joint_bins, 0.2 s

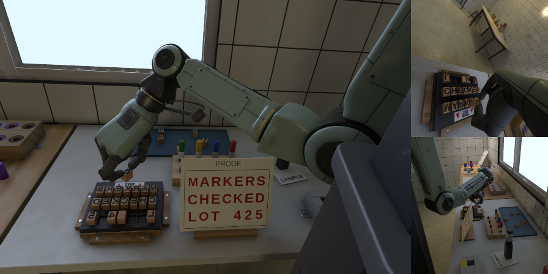R joints -66 2 100 36 -88 -91, 151 446 85, 13 22 -97, -91 42 -2, 7, tips 22 38 129, 24 73 131, 8 54 76, -13 51 68. Torso joints 730. Base. Camera -239 199 470, 83 14 -54, 22 -97 8

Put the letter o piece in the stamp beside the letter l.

121 128 127 134 99 90 0 128 128 128 128 128 128 128 128 128 128 128 128 128 128 128 128
